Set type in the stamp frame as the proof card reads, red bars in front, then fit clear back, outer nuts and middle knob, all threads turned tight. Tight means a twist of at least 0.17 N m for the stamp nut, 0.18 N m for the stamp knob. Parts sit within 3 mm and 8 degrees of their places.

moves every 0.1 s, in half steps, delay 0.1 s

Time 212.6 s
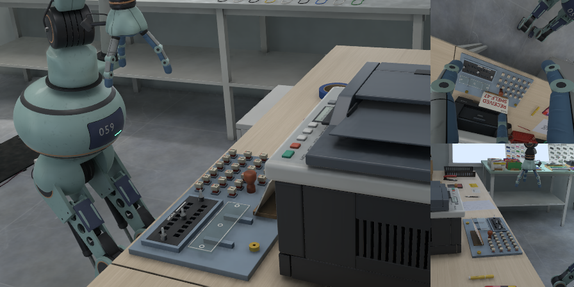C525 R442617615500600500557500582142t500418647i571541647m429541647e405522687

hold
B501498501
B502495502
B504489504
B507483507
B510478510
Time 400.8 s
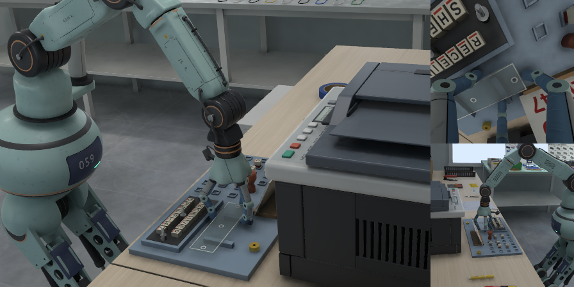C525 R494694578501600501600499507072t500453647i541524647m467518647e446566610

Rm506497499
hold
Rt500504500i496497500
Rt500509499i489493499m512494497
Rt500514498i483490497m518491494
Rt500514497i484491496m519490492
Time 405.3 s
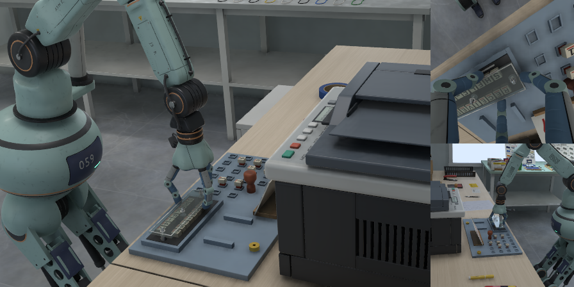C525 R473690590501600499600499505065t500455646i536521646m469516647e438551616

Ri488493497
hold
hold
R500500500500502500500t500507499i493496499m510493497
Rt500501500i499500500m501499500
R498500499500500500500t500498500i502501500m498501500
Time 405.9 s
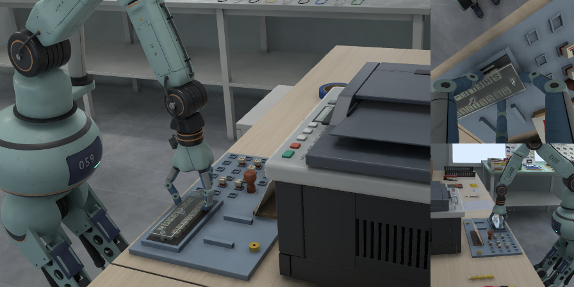C525 R473691590501600499600499504066t500454646i536521646m469517647e438552616

Rt500496500i503502500m497502500
Rt500494500i505503500m491505500
Rm488507499
Rt500501500m492505499
Ri501500500m497503500
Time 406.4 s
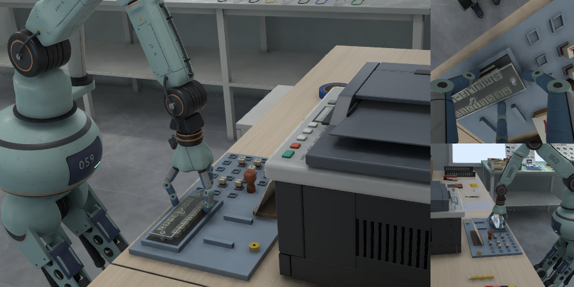C525 R472691590501600499600499504082t500448646i542524646m459523647e438552616

hold
R502496501
R502484501
R500468500
R497466501
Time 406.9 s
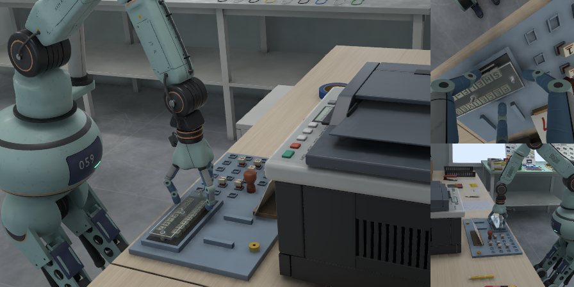C525 R473689590501600499600499504082t500451646i542524646m458525647e438551616

hold
hold
R501500498
hold
hold
R504490497500498500500t500505500i496498500m504498500
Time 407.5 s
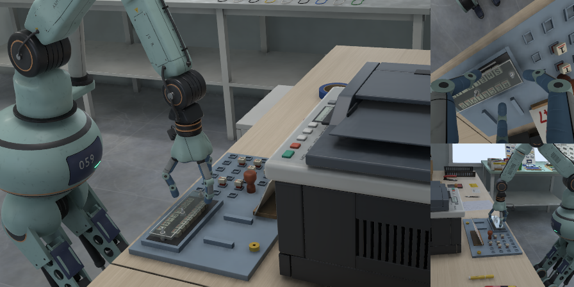C525 R472685590501600499600499504082t500451646i542524646m458525647e435548617

R509482489500492500500t500512500i489494500m510494500
R522486469500474500500t500512500m510494500
R535500451500454500500t500512500i490494500m510494500
R544508433499432502500t500512500i490494500m511494500
R549512425499416502500t500512500i490494500m511494500
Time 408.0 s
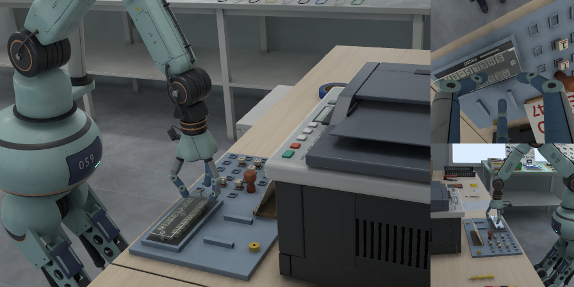C525 R477683584501600500597499523057t500464646i532518646m468519647e436550616

R551512425500410500500t500503499i496498499m505497498
R549512429500408500500t500514495i482490493m518489492
R547512428500406500500t500503499i496498499m505497498
R548512426500408500500t500513495i485491493m515491493
R551512425500410500500t500495502i505503503m494503503
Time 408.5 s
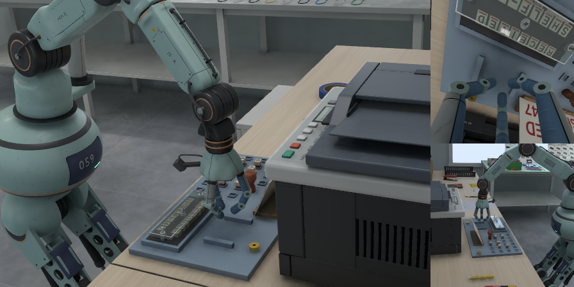C525 R490686564500600500548500588021t500480644i516509643m485508643e442564606

R550514427501416498500t500504499i494496498m505497499
R542514438501434498500t500493504i508505505m491505505
R531514453501454498500
R517512473498476499500
R510512487498492499500m497502501
